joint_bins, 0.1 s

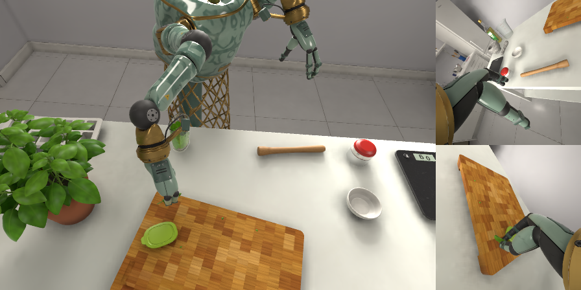R joints 118 12 -71 69 -94 58 120, 446 -475 977, -2 1 -100, 92 -40 -2, 0, tips 13 32 104, 14 44 104, 5 38 53. L joints 140 11 75 91 103 78 -103, 403 -5 1090, 0 0 -100, -100 0 0, 81, tips 13 10 103, 18 -89 104, 3 -89 105. Torso joints 647. Camera 677 -586 1505, -41 44 -80, 68 73 6

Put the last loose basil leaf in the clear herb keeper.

134 127 127 134 126 134 123 0 128 128 128 128 128 128 128 128 128 128 128 128 128 128 128 128 255 128 128 128 128 128 128 128 128 128 128
